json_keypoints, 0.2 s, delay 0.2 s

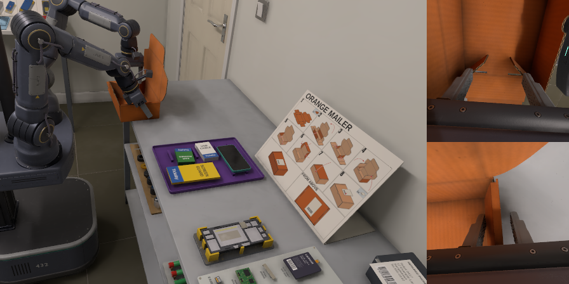R 467 -113 815, 50 3 -87, 6 -100 0, 38. L 428 83 863, 0 0 -100, -100 -6 0, 78. Base. Camera 229 -1300 1479, 35 76 -54, 93 -34 12
{"right": {"points": [407.6, -117.1, 919.0, 465.6, -84.0, 815.2, 469.2, -142.1, 815.0]}, "left": {"points": [427.6, 83.7, 982.8, 378.5, 80.1, 862.8, 476.8, 86.3, 862.8]}, "base": [0.0, 0.0, 0.000]}

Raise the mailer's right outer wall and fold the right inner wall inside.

{"right": {"points": [406.7, -117.7, 922.3, 466.3, -103.7, 818.6, 467.6, -123.7, 818.6]}, "left": {"points": [428.7, 84.5, 975.4, 377.9, 81.3, 855.9, 476.9, 87.5, 854.8]}, "base": [0.0, 0.1, 0.000]}
